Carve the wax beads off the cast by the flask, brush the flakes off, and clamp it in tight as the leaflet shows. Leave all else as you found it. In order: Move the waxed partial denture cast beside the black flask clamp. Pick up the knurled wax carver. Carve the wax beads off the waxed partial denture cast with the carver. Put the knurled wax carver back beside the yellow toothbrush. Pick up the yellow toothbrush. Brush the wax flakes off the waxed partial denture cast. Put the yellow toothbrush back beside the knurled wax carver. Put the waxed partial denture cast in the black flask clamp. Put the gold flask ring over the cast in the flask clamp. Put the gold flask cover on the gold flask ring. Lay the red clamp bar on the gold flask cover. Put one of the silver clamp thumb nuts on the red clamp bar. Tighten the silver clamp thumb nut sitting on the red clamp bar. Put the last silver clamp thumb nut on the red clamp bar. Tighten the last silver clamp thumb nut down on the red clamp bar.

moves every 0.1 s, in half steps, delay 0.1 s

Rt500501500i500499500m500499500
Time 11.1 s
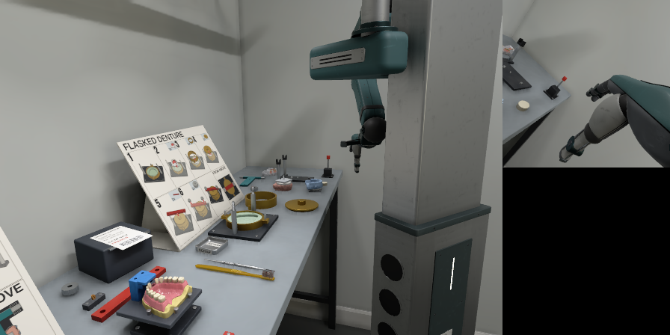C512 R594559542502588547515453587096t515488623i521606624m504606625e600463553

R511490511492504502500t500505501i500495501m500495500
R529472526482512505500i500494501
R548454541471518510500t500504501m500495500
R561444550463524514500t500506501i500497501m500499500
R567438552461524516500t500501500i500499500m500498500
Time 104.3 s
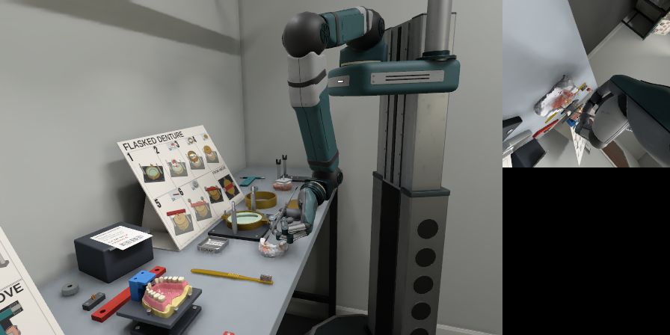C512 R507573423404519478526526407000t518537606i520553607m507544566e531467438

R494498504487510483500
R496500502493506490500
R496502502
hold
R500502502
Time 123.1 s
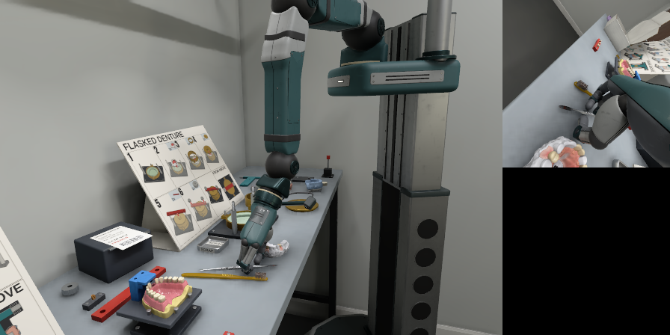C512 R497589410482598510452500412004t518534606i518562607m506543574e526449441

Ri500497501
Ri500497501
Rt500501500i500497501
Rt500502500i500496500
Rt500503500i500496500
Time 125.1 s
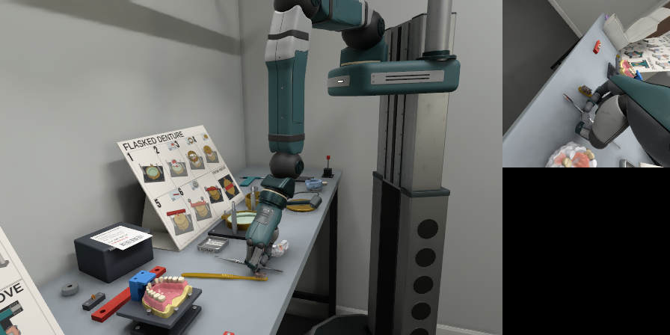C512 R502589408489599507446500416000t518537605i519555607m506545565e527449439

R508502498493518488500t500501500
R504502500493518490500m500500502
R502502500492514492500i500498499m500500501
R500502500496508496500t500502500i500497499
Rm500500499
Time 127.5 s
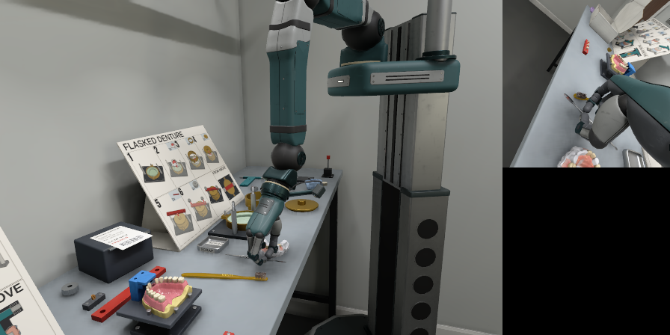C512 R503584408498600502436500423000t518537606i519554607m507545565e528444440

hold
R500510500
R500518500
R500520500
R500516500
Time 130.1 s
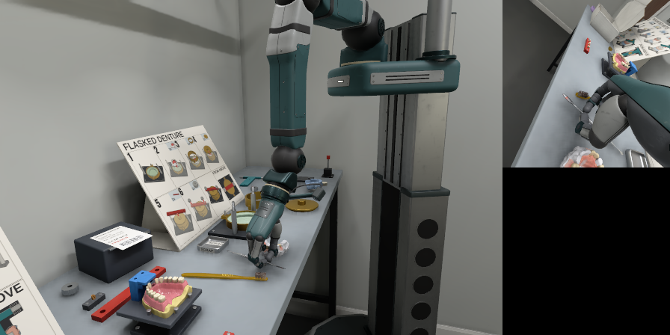C512 R503585408498600502436500423000t519537607i520554607m507545563e528445440

Rt500507496
hold
hold
R500486500504490508500
R502472502507476516500
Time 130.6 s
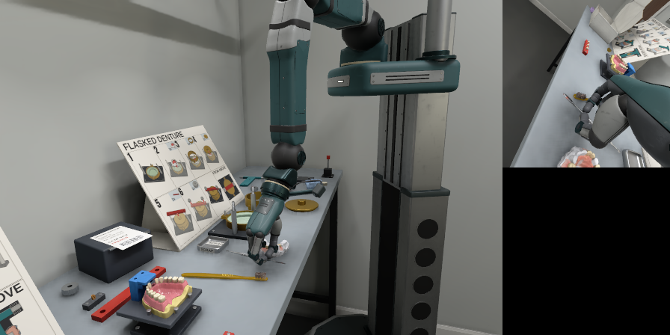C512 R503584408497600502436500423000t518537607i519554607m507545563e528443440

R504464504509468525500
R506464506510462531500
R506468508512460535500
R505472510512462535500
R505474512510462537500
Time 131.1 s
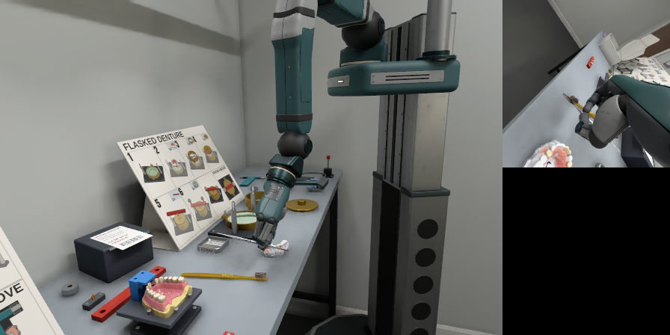C512 R503575409470595506465495406000t518537607i519554607m507545563e530437439

R507476514512464537500
R507480514512464539500
R505482514512466539500
R503486516512468541500
R503492518514470541500
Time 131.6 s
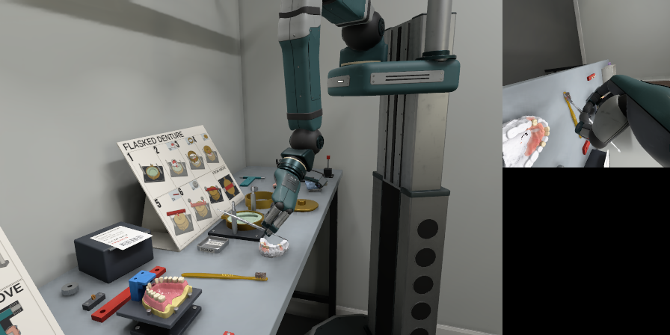C512 R504568412438578500499499400000t518537607i519554607m507545563e531437438

R505498518514470543500
R503504518513472545500
R503506520513474545500
R503506522513476545500
R501508520513478545500
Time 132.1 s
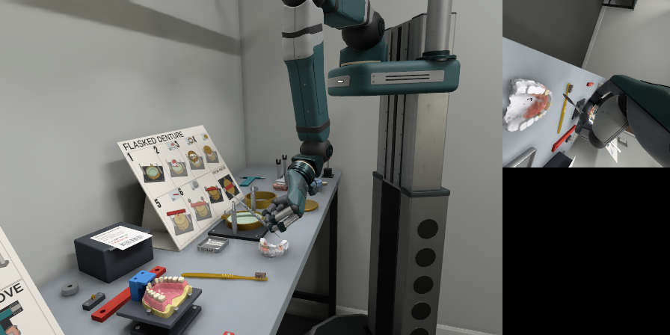C512 R504567417413548488522516404000t518537607i519554607m507545563e530448437

R501508518514482543500
R501506514510486533500
R499502510507492520500
R500500506503496510500
hold
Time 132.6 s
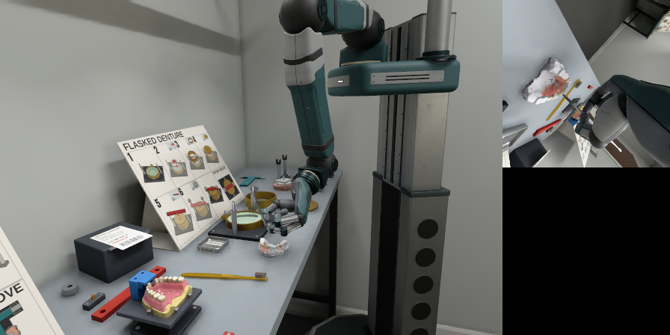C512 R504568420405523480527532409000t518537607i519554607m507545563e530457437

hold
R500500500500500500500
R500502500498500500500t500506496i500496498
R502504496490502497500i500497499
R502506492482504497500
R505508490480504497500t501505497
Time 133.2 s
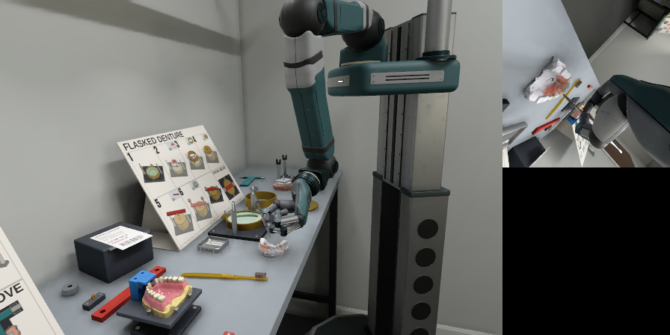C512 R504568420405522479527528408000t518537606i519555608m507545563e530460437

R505508490480504495500
R504504494486502497500t501504498
Rm500500501
R500500500
hold
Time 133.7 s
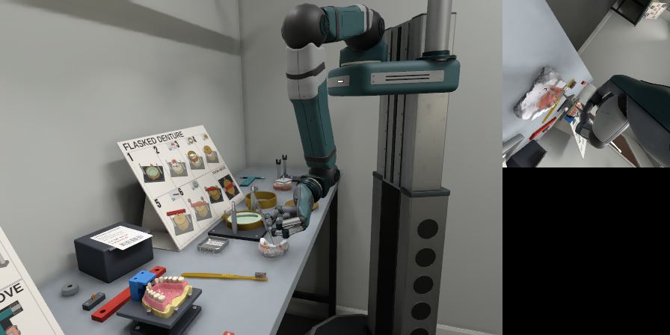C512 R505569418405522479525517405000t518538606i519555608m507545563e531464437

Ri501497498
R502502498t501503498m500500501
R502504498502498502500i500498498
R502506498t500503499m500500502
R500506498i500498499
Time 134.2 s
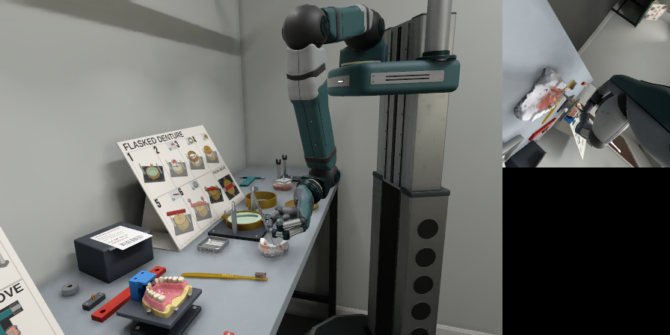C512 R505570418405521478526518405000t518538606i519555608m507545565e531465437

R500504500t500502499m500499502
R500504500
R500504502
R500504502
R500500506
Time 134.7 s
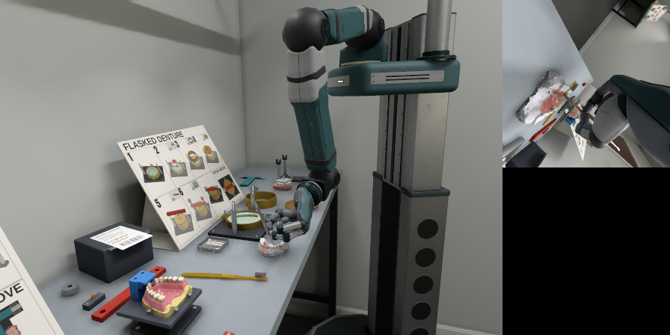C512 R505571418405521478526518405000t518538606i519555608m507544566e531466437

R498496508502502500500m500500501
R504494504508498498500
R510494501514496497500
R508496500512496497500
R502498500
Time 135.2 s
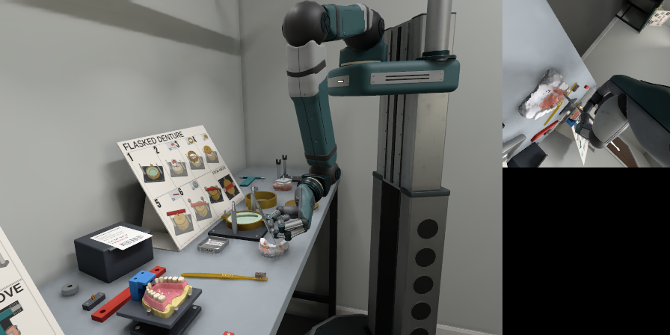C512 R506570419405524478528524407000t518538606i519555608m507543567e531462436

hold
hold
R502500498500498502500
R502502494502498502500
R502504494502498502500
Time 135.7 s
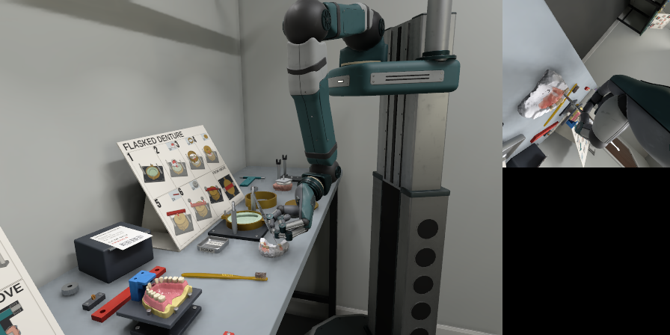C512 R506571418405524478528526408000t518538606i519555608m507543567e532462436

R502504496
R502504500
R500504500
R500506500
R500506500
